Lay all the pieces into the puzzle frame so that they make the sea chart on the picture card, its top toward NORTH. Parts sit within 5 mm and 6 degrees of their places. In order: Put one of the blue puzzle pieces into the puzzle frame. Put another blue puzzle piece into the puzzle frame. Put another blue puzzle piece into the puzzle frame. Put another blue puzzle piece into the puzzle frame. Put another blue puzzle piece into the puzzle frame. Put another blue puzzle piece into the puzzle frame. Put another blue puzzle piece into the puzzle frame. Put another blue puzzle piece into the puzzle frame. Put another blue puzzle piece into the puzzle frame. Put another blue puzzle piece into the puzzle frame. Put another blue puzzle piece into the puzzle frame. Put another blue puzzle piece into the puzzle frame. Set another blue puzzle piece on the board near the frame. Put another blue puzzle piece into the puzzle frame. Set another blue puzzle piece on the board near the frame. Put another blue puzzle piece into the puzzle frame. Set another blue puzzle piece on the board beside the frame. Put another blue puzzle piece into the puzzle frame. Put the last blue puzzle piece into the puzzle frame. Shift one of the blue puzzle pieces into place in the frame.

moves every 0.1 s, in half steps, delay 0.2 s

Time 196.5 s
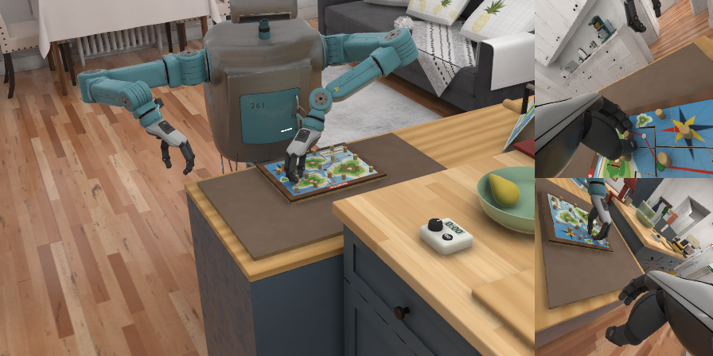C528 R421709665500600500584500445050t515514624i524579625m507580625e355671731 L503728678494600496552507585020t515471624i524437625m506436626e581653726

L500480500t501517499i500487500m500487499
L500470500t500512500i500487500m500487500
L502468500t499505500e497468510
L518476505e509474517
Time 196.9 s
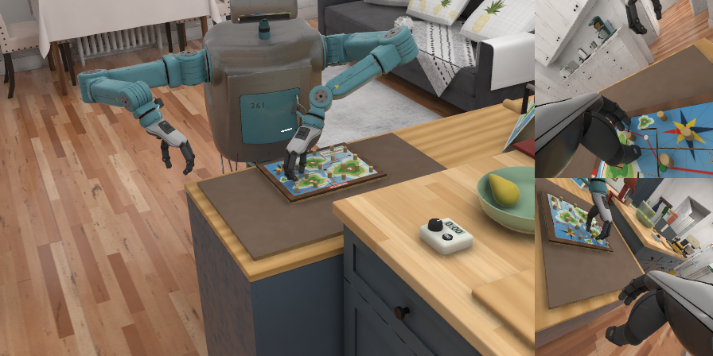C528 R421709665500600500584500445050t515514624i524579625m507580625e355671731 L503725678494600496552507585042t516484624i524427625m506427625e582652726

L537486511
L573488520502500498500t500499500
L604486528
L618482531502500496500
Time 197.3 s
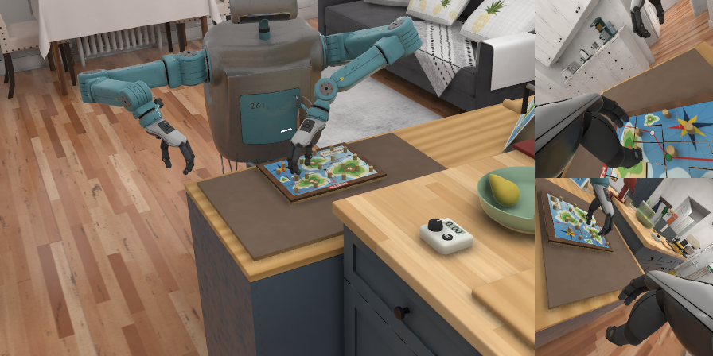C528 R421709665500600500584500445050t515514624i524579625m507580625e355671731 L508721680494600496552507585050t515487624i524421625m506421625e584647730

L618480533e579508596
L618480531502500496500e576526602
L620482532504500496500e568540604
L620484534
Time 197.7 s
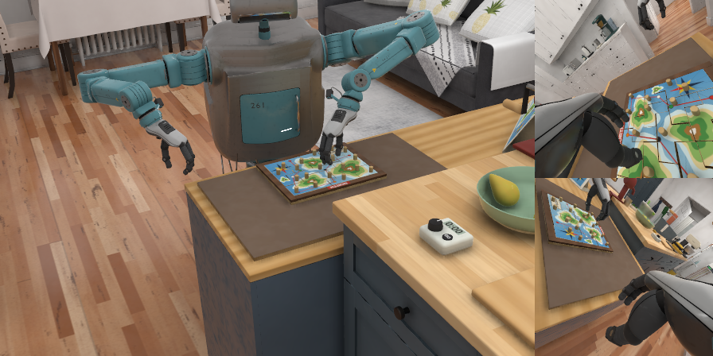C528 R421709665500600500584500445050t515514624i524579625m507580625e355671731 L529717685496600496552505585050t515486624i524421625m506421625e601647747

L620482534502500496500
L620480534502500496500
L618482531504500496500
L610482529504500496500
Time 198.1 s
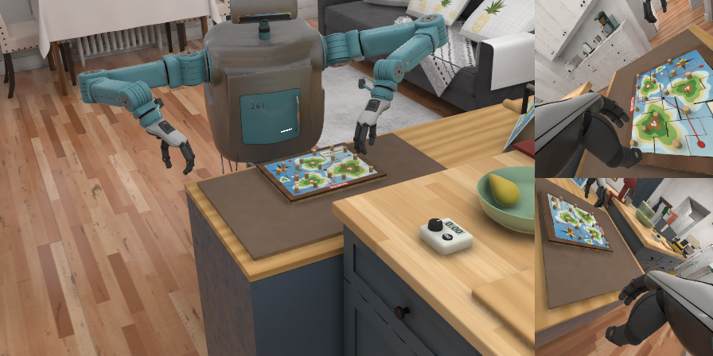C528 R421709665500600500584500445050t515514624i524579625m507580625e355671731 L557713693498600498552503585050t515486624i524421625m506421625e613656769

L598486526
L569488517502500496500
L541494511
R500500500 L518496503
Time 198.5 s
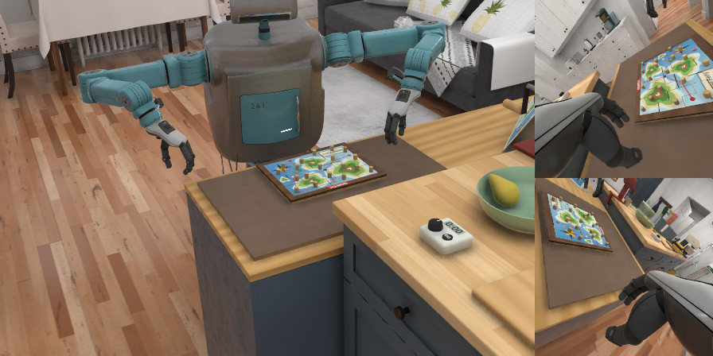C528 R421709665500600500584500445050t515514624i524579625m507580625e355671731 L579710699499600499552501585050t515486624i524421625m506421625e617664785

hold
hold
hold
hold
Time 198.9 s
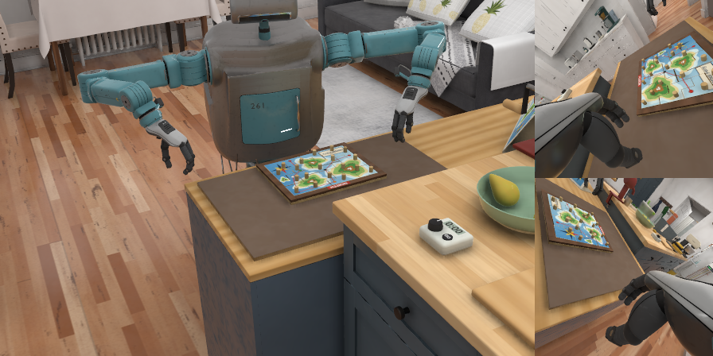C528 R421709665500600500584500445050t515514624i524579625m507580625e355671731 L582709699500600500553500585050t515486624i524421625m506421625e617666787

hold
hold
hold
hold
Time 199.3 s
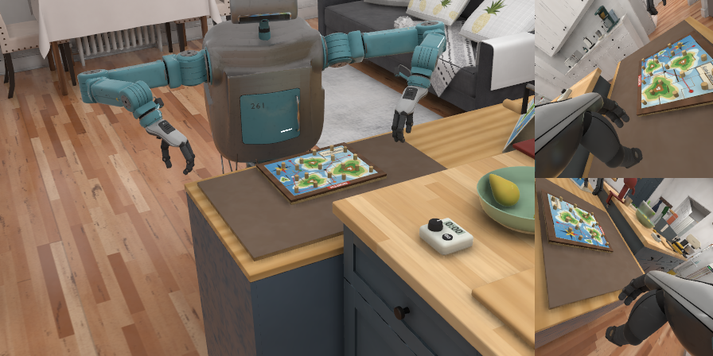C528 R421709665500600500584500445050t515514624i524579625m507580625e355671731 L582709699500600500552500585050t515486624i524421625m506421625e617666787

hold
hold
hold
hold
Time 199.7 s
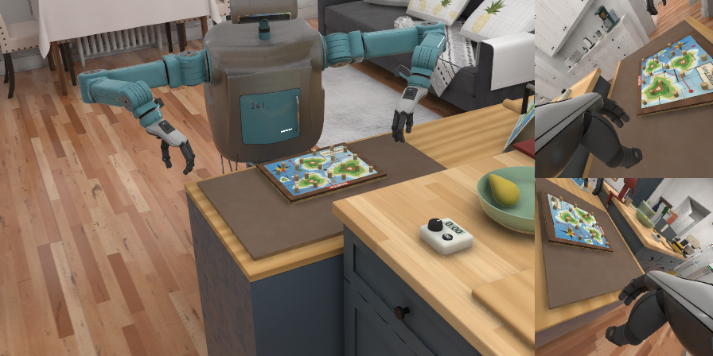C528 R421709665500600500584500445050t515514624i524579625m507580625e355671731 L582709699500600500552500585050t515486624i524421625m506421625e617666787

done
